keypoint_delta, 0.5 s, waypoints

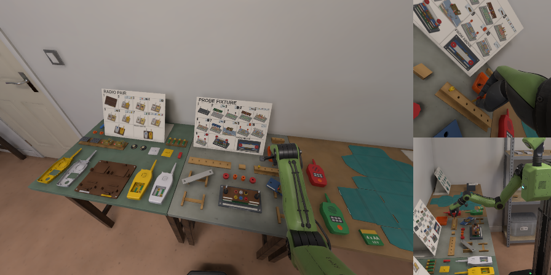R 336 606 468, 24 97 0, 16 -4 99, 0, tips 15 35 124, 16 57 126, 7 45 64, -10 42 57. Base. Camera 699, 0 69 73, 100 0 0

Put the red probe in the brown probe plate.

R408487445502499518493500510t501508498i501492497m500500501r500499501
